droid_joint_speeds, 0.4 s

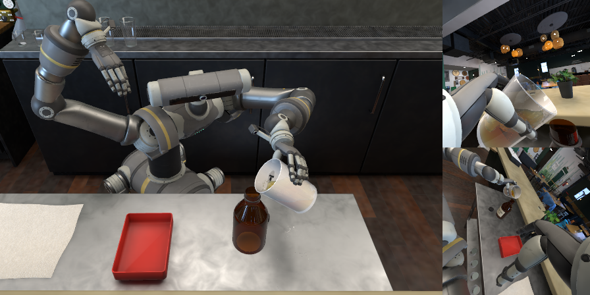R joints 91 129 34 101 -38 115 -147, 311 -301 380, 0 0 -100, 100 0 0, 81, tips 13 -10 103, 18 89 104, 3 90 105, -11 90 102, -24 88 86. L joints 149 18 -81 92 -146 39 -81, 801 -164 248, 37 -75 -54, -75 9 -65, 81, tips 13 13 102, 17 -90 104, 3 -85 106, -11 -83 102, -23 -88 85. Torso joints 55. Camera 1132 -704 838, -56 55 -62, 71 71 0

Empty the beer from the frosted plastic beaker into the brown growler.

[0.00, 0.00, 0.00, 0.00, 0.00, 0.00, 0.00, 0.00, 0.000, 0.000, 0.000, 0.000, 0.000, 0.000, 0.000, 0.000, 0.000, 0.000, 0.000, 0.000, 0.000, 0.000, 0.000, 0.00, 0.00, 0.00, 0.00, 0.00, 0.00, 0.00, 0.09, 0.000, 0.000, 0.000, 0.000, 0.000, 0.000, 0.000, 0.000, 0.000, 0.000, 0.000, 0.000, 0.000, 0.000, 0.000, 0.000]
